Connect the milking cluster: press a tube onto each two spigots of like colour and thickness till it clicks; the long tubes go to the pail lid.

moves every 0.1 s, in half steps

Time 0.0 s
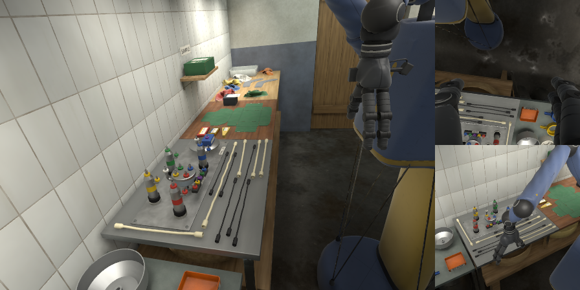C528 R587576395500600501484501401152t500408677i515590678m485590678e584454502

R502498499
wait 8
Rt500501500i500499500m500499500
R503490501t500509500i500491500m500491500
R504482500t500512500i500488500m500488500
Rt500511499i500489499m500489499
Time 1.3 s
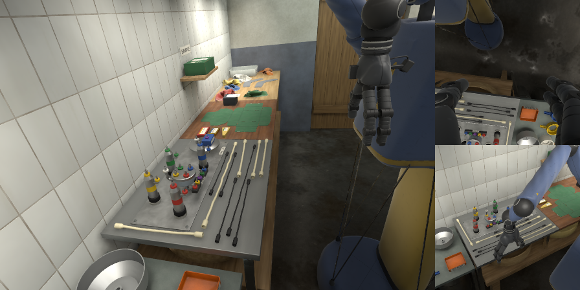C528 R587574395500600501484501401138t500419677i515579679m485579679e584453503

R503494501t500508499i500490499m500490499
Rt500506500i500489500m500489500
R502498499t500506500i500488500m500488500
Rt500506500i500488500m500488500
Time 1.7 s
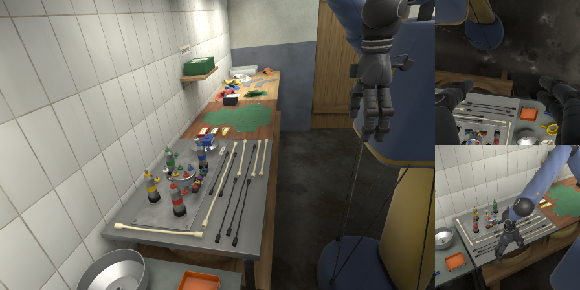C528 R587574395500600501484501401116t500427677i515565678m485565678e585453503

Rt500507500i500488500m500488500
R504498500t500508500i500488500m500488500
R506496499t500509500i500488500m500488500
Rt500509500i500488497m500488497
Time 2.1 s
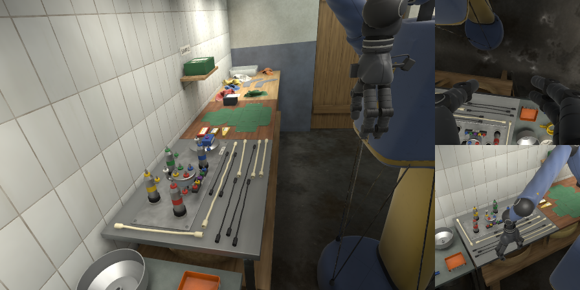C528 R587573395500600501484501401091t500437677i515551678m485551678e585453503

Rt500509500i500488491m500488491
Rt500510500i500487485m500487485
Rt500510500i500488486m500488486
R502498499t500511494i500489491m500489491
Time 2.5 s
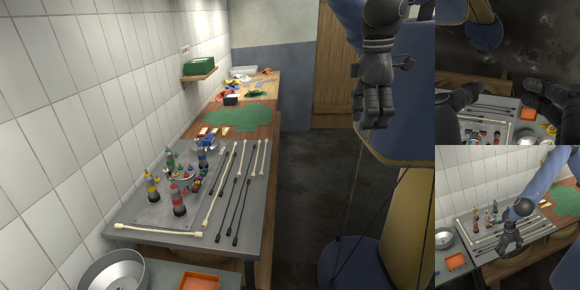C528 R587573395500600501484501401061t500449677i515533662m485533662e585453503

R502490499t500512489i500490497m500490497e500492500
R502478499t500512484i500494499m500494499e500480500
R503466501t500512488i500495500m500495500e498468501
R504458500t500509493i500495500m500495500e498462501
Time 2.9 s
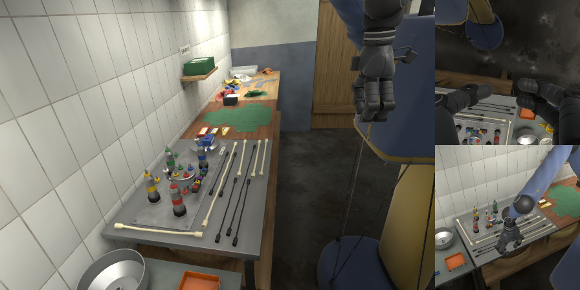C528 R587568395500600501484501401036t500466660i515525660m485525660e585449503

R502448499t500507498e500456504
R502446499t500505500e502454503
R503452501t500505500e499456503
R504454500e498458501
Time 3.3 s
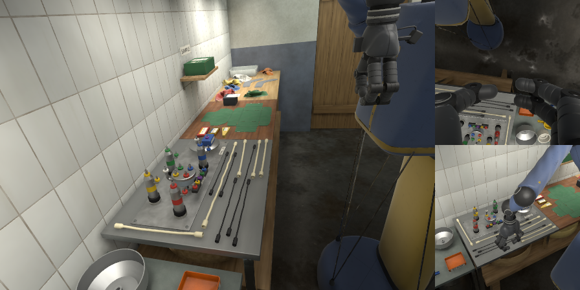C528 R587558395500600501484501401026t500473659i515522660m485522660e586439503

R502458499t500504499i500498499m500498499e497460499
R502456499t500506497i500496498m500496498e498460501
R504460500t500507496i500494497m500494497e498462501
R504458500t500500501i500502501m500502501e498460501
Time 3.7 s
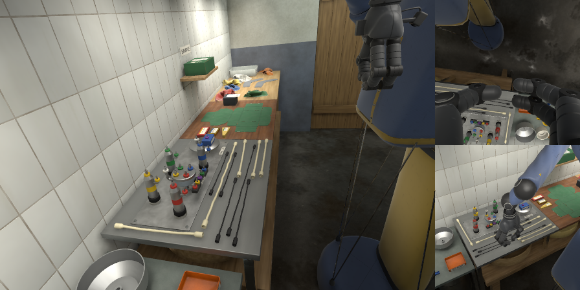C528 R587549395500600501484501401015t500480656i515518658m485518658e586430503

R503456501e498458501
R502454499e498458501
R502456499e498460501
R503458498e498460501
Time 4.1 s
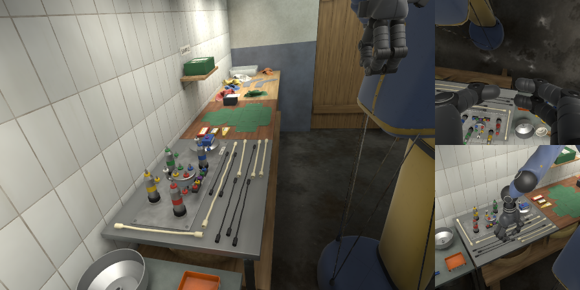C528 R587540395500600501484501401023t500477659i515522660m485522660e586421503

R504458500e496460500
R503456501e496458500
R502454499e498456501
R502454499e498458501
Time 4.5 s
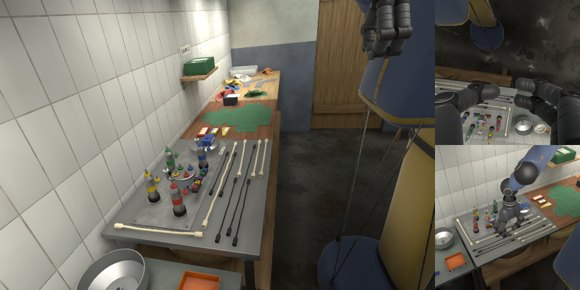C528 R587530395500600501484501401023t500477659i515522660m485522660e586412503

R504460500e496462500
R504472500e492466498
R502484499e495480499
hold
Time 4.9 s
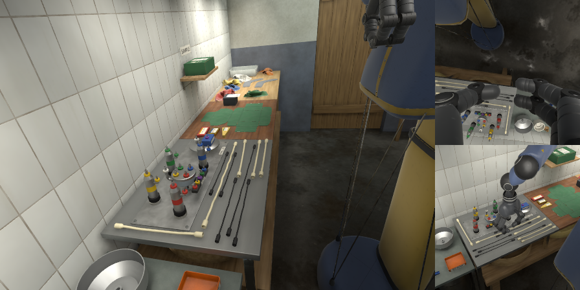C528 R587526395500600501484501401023t500477659i515522660m485522660e585405503

hold
hold
hold
hold
Re489508501
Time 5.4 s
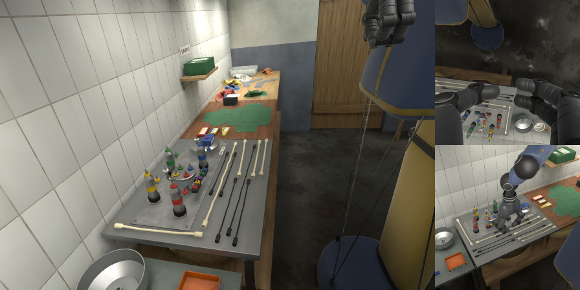C528 R587526395500600501484501401023t500477659i515522660m485522660e585405503

Re474522503
Re461534504
Re457540501
Re458542499
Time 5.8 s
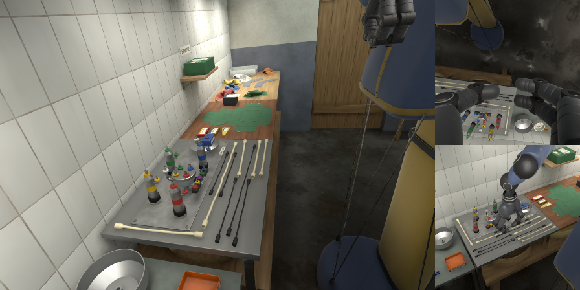C528 R587525395500600500484500401023t500477659i515522660m485522660e578411503

Re464538497
hold
hold
hold
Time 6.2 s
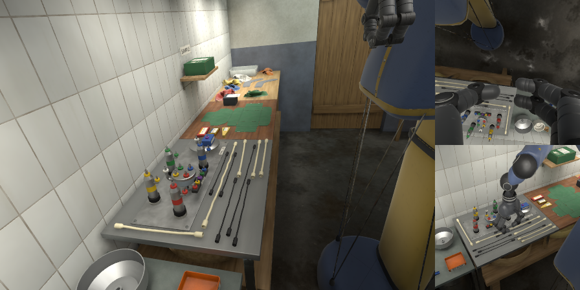C528 R587526395500600501484501401023t500477659i515522660m485522660e574416503

B500501501
B499506502
B497513505
B495521508
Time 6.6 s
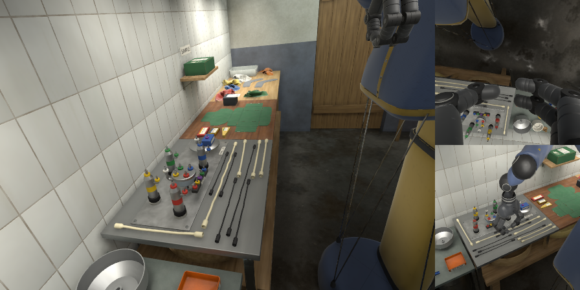C528 R588525392500600500485500401023t500477659i515522660m485522660e574416499

B493528511
B492535513
B490541516
B489547518
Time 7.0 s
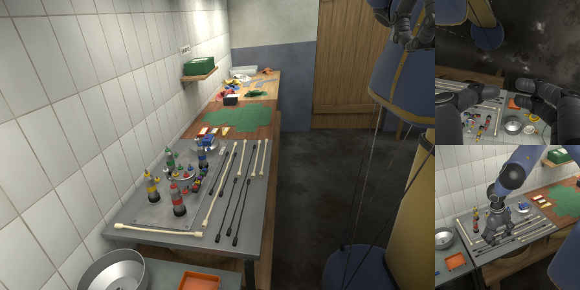C528 R593526371500600501489501401023t500477659i515522660m485522660e574416480

B488552520
B487556521
B485560523
B485563524
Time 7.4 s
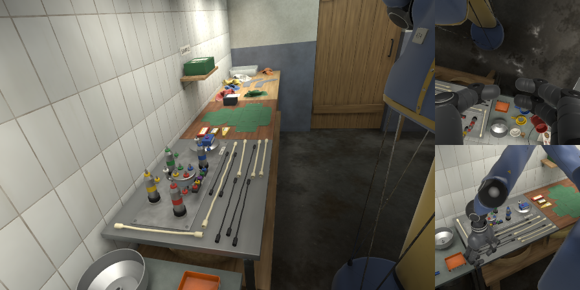C528 R601525341500600500495500400023t500477659i515522660m485522660e575416450

B484565525
B484565525
B484565525
B485564525
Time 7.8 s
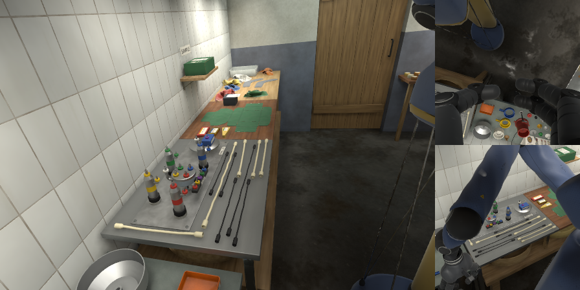C528 R613526306500600501503501400023t500477659i515522660m485522660e579415414

B485563525
R502498503 B485560523
B486557522
B488552520
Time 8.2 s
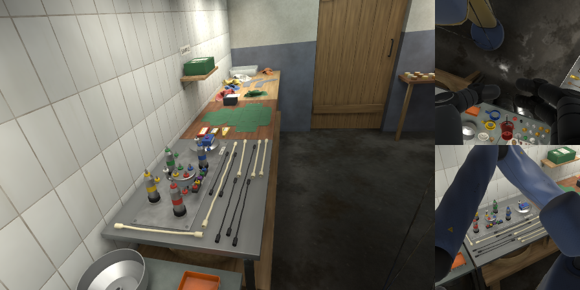C528 R626526276500600501509501400023t500477659i515522660m485522660e585416381

B489547518
B490541516
B492535514
B493528511
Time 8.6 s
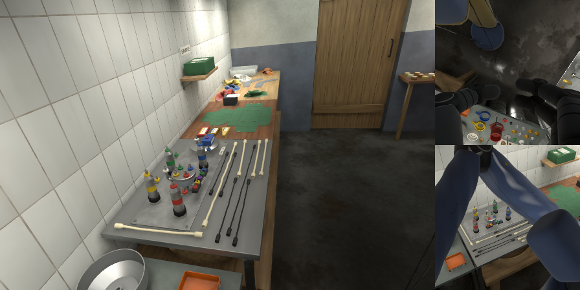C528 R635526259500600501514501401023t500477659i515522660m485522660e590415358

B495521508
B497513505
B499506502
hold
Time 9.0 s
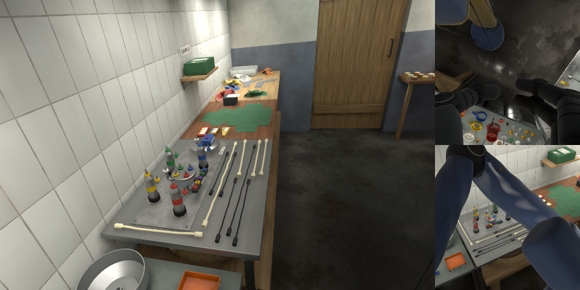C528 R639526251500600501515501401023t500477659i515522660m485522660e593415350

hold
hold
hold
hold
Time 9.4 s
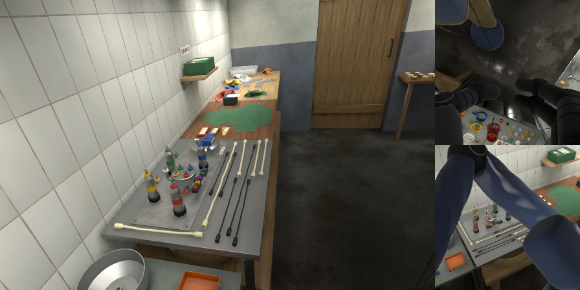C528 R639526252500600501515501401023t500477659i515522660m485522660e593416350

hold
hold
hold
R503498501499498498500
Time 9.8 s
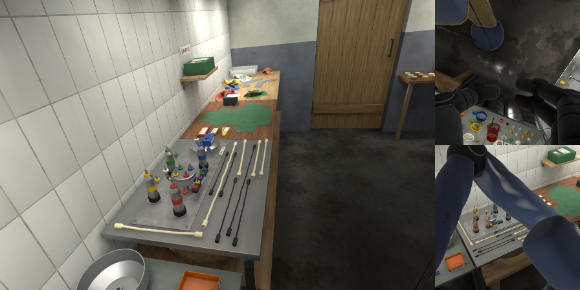C528 R639526252500600501515501401023t500477659i515522660m485522660e593416350

R504498500
R504498500498498497500
R506498499498498497500
R506498499499498494500
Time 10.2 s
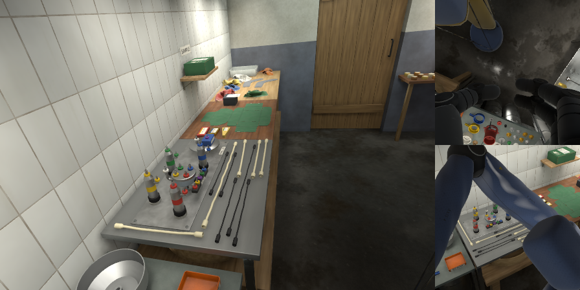C528 R639526252502600500517499401023t500477659i515522660m485522660e591417351

R508498498499496494500
R508498498497496495500
R508496498497496495500
R508496498498496492500
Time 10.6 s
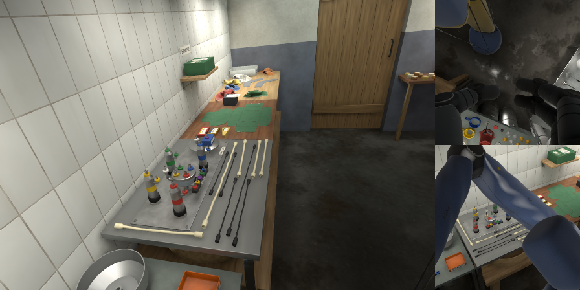C528 R641525251507600498520497402023t500477659i515522660m485522660e588419352

R510496497497494490500
R510498497495494491500
R510496497495494491500
R510496497497494490500
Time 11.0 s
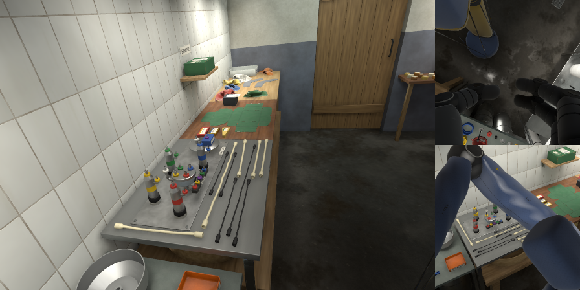C528 R642525250514599496524492403023t500477659i515522660m485522660e584422354

R510496497496494489500
R511496496494492490500
R511494496493492488500e473522518
R511494496493492488500
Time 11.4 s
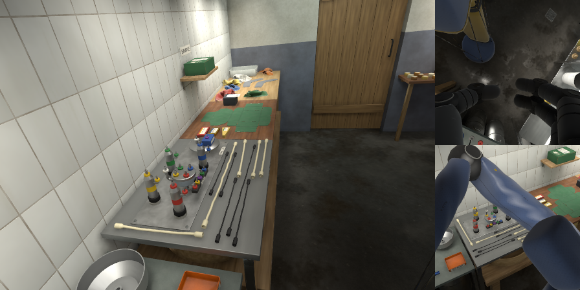C528 R644524249522597493528486405023t500477659i515522660m485522660e579427356

R510492497492492486500
R510492497492492486500
R509490495492492486500
R509490495492492486500
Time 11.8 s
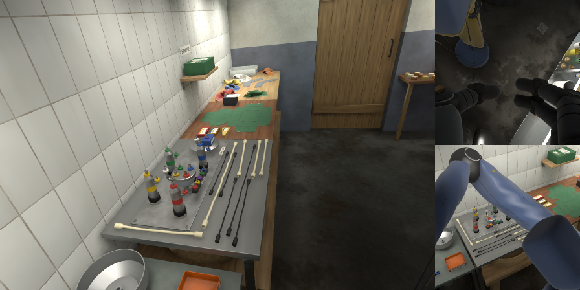C528 R646523248532594489532478408023t500477659i515522660m485522660e573433360

R510490494491490484500
R510490494490490483500
R507488496488490484500
R505486497488492484500e467538528
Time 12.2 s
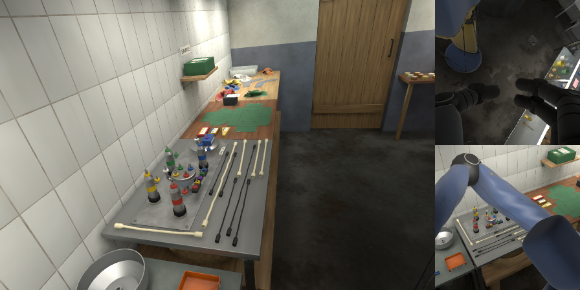C528 R648520247544588485535468412023t500477659i515522660m485522660e566441363

R507486496488492484500
R505486497488490484500
R505484497486490483500
R502482496486490483500
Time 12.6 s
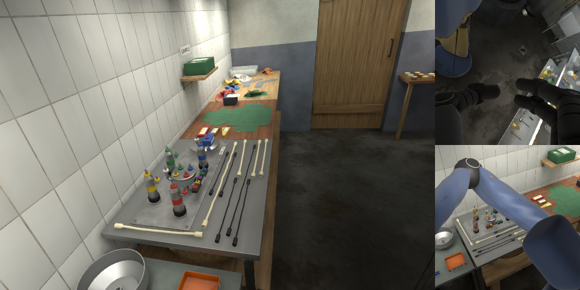C528 R649517246556581481536455418023t500477659i515522660m485522660e559450368

R501482497485492481500
R499482498485492481500
R497482499483492482500
R496480500483492482500e470558533
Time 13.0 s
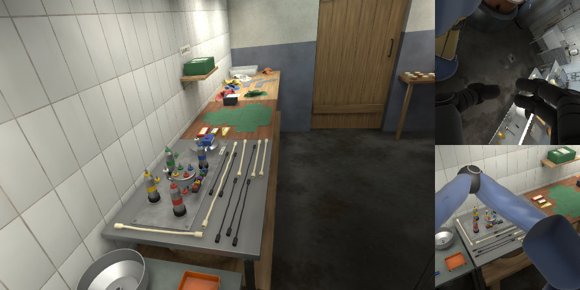C528 R648513246567570476534442426023t500477659i515522660m485522660e553462373

R496482500482492480500e471560535
R494482501480492481500e473564534
R489480501480492481500
R486480503480492481500
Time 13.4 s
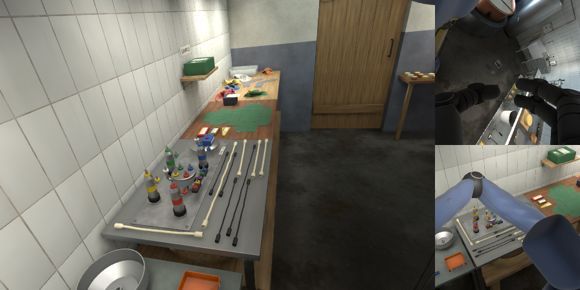C528 R646509247577557471530428438023t500477659i515522660m485522660e547474380

R483480503478494482500
R481482504478496482500
R482482505477496481500
R479482507477496481500
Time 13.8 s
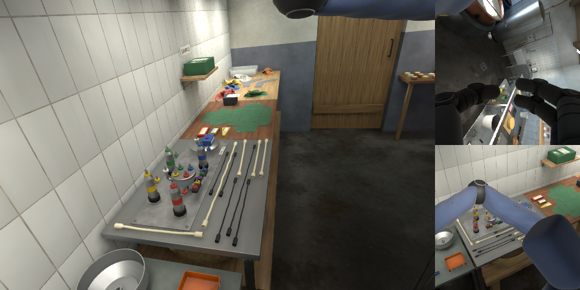C528 R642505248584543466522417449023t500477659i515522660m485522660e543490387

R475484509476496482500e487574542
R471484510476498482500e491572544
R472486511476498482500e493578541
R468488513474500483500e493590541
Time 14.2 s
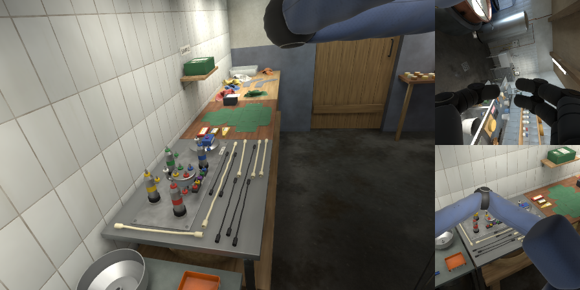C528 R635501250589523462510406468023t500477659i515522660m485522660e540505395

R466490513474502483500e496588541
R462494515475502484500e501584543
R460494518475502484500e505584545
R459494521472504484500
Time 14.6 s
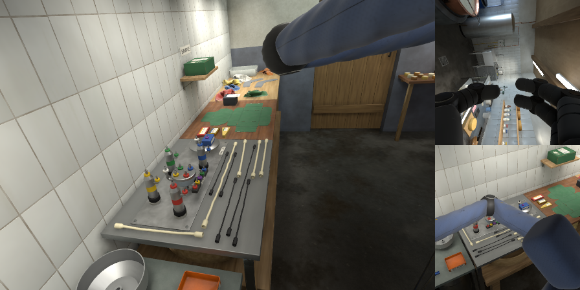C528 R626499254590505457498401486023t500477659i515522660m485522660e540521404

R457498522472506484500
R456502523473506485500
R455506526473506485500
R453508527473508485500e521584545
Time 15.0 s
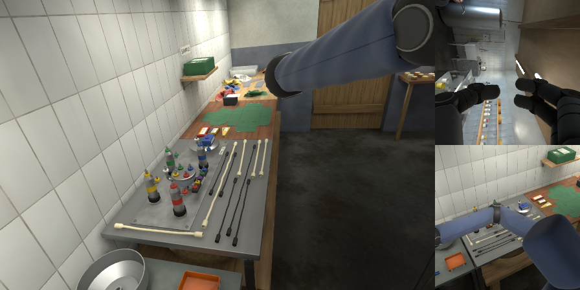C528 R616499260588486454487401506023t500477659i515522660m485522660e543539413

R452512529473510485500e524580551
R453514531473512485500
R453518534474512487500
R452520537474512487500
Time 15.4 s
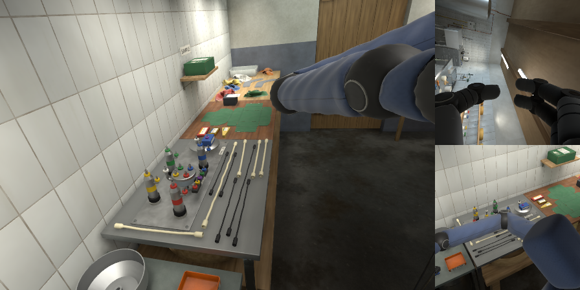C528 R606501266582470451480405524023t500477659i515522660m485522660e549556423

R453524538474514487500
R454528540475516489500
R455530542475518489500e545572550
R454534545477518488500e548568551
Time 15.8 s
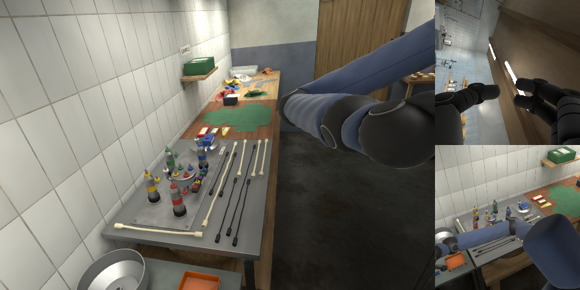C528 R594507277571453448476414546023t500477659i515522660m485522660e557571434

R457538545478518490500
R458540547477520492500
R460542548477520492500
R462546551479522491500
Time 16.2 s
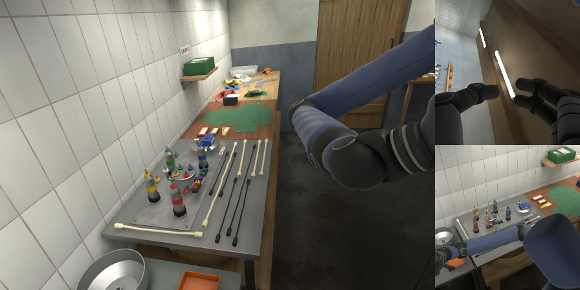C528 R584516287560440447479424562023t500477659i515522660m485522660e568584444

R465548552481522490500
R466548554482524492500e563556549
R471550554483524494500e562550548
R473550554481526495500e564548544
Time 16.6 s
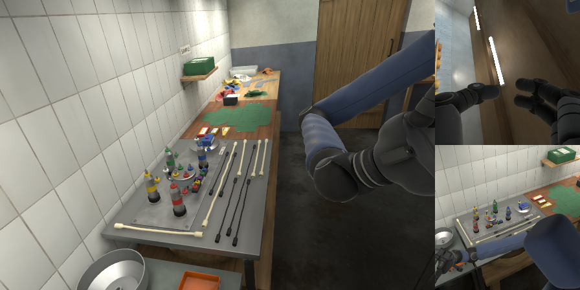C528 R576526299547431446488434574023t500477659i515522660m485522660e580596455

R475548553481528495500e568550539
R478544550484528496500e568548535
R479540549484530496500
R480536546485532497500
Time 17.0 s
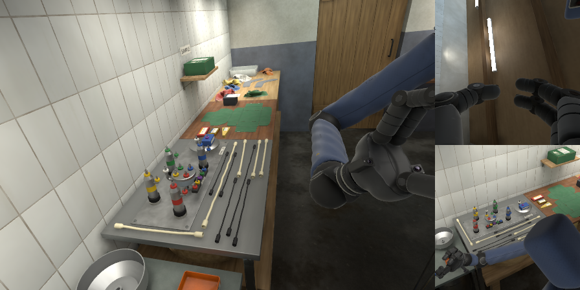C528 R570535309535424446502442582023t500477659i515522660m485522660e594605464

R478532542485534497500e566544520
R477526541485536497500e569548512
R476524539485538497500e570548506
R475520537486540499500e568544503
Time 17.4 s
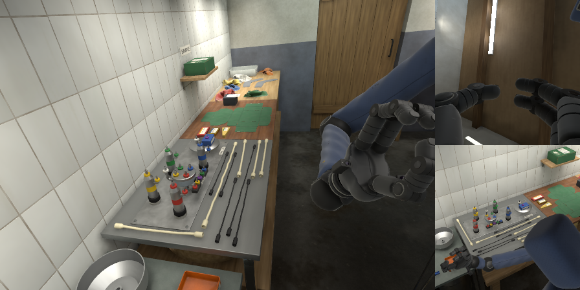C528 R563541320517417447526452584023t500477659i515522660m485522660e607613468

R472520536487540498500e569544500
R471520537489542497500e570544497
R470520540489544497500e570542497
R469520543492544498500e570538497
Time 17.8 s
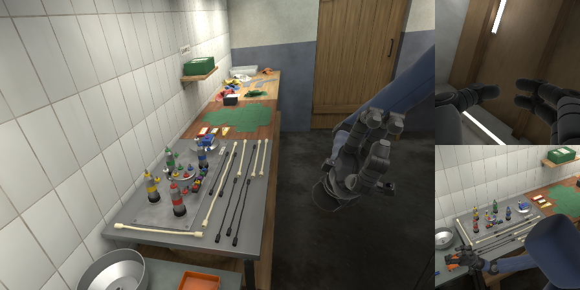C528 R556546329500413451551458575023t500477659i515522660m485522660e621621469

R471522546494544497500e571536496
R472524548495544496500e574534497
R475528549495544496500e573532495
R474530552497544495500e573530495
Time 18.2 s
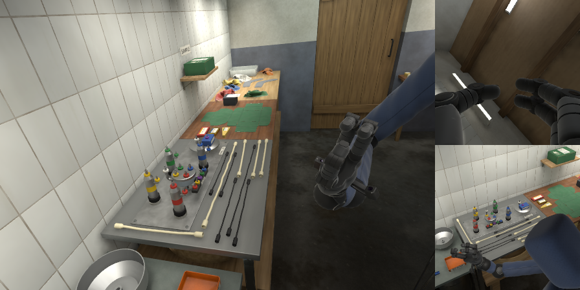C528 R549552340483412456571458556023t500477659i515522660m485522660e635627469

R476532555499544494500e574528497
R477534557500542491500e575524499
R476536559500538488500e572520498
R475538560501534486500e572518501
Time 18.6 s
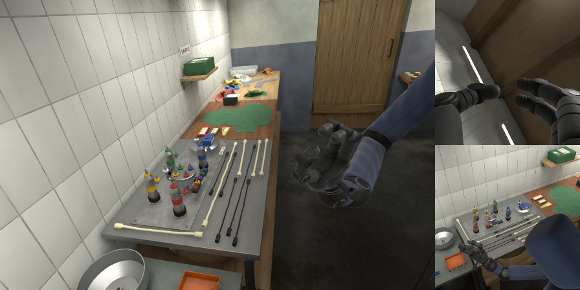C528 R542560353465414462581452533023t500477659i515522660m485522660e650632469

R470540565504530482500e573516502
R466542570502524476500e572512505
R459546574498516469500e569506509
R452550578493508460500e566500511
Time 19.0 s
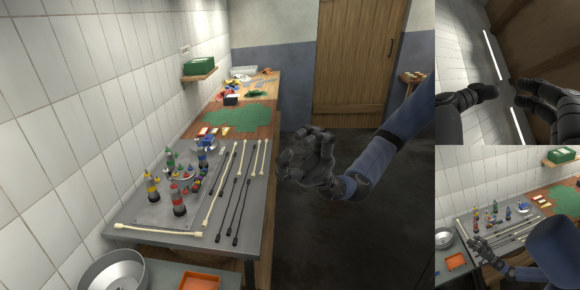C528 R533570369444423468575437521023t500477659i515522660m485522660e664634471

R447554581488498454500e562496515
R448552578481490451500e554494518
R453546571478488453500e543492519
R459542565474490455500
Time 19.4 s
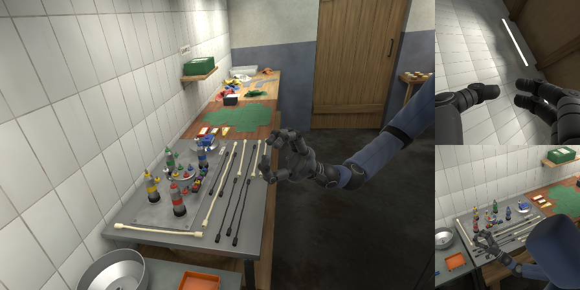C528 R521582385424442472549419534023t500477659i515522660m485522660e675632475

R465540559474490458500
R471540558473492460500
R475538558474494462500
R480538558472496463500
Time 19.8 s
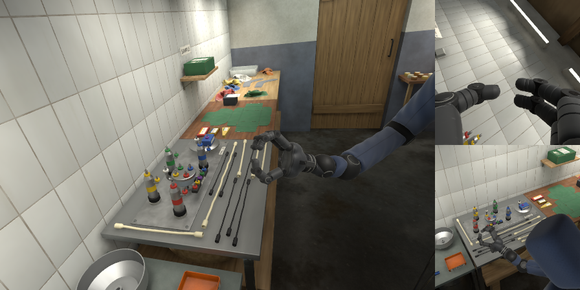C528 R514591398411461476522418552023t500477659i515522660m485522660e681630480

R483536558473498465500e527492515
R487536558474500466500e526492513
R491534558472504467500e525490516
R494532559473506469500e521486516
